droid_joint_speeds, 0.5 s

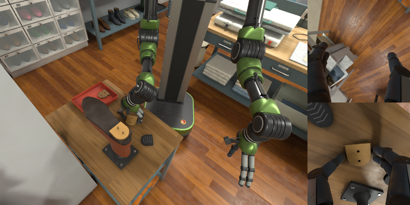R joints -6 9 80 -39 -95 -83, 517 -239 19, 0 2 -100, 3 100 2, 62, tips 0 -40 145, 12 39 146, -12 39 147. L joints 0 37 56 0 -104 0, 727 221 121, 48 0 -88, -88 0 -48, 126, tips 0 75 145, 12 -74 147, -12 -74 147. Torso joints 648. Base. Camera 979 -114 743, -63 -3 -77, -13 99 7

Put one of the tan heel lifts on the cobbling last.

[0.00, 0.00, -0.01, 0.00, 0.00, 0.00, 0.52, 0.000, 0.005, 0.001, 0.000, -0.005, 0.000, 0.000, -0.005, 0.002, 0.00, 0.00, -0.01, 0.00, 0.00, 0.00, 0.00, 0.000, 0.000, 0.000, 0.000, 0.000, 0.000, 0.000, 0.000, 0.000, 0.000, 0.000, 0.000, 0.000]
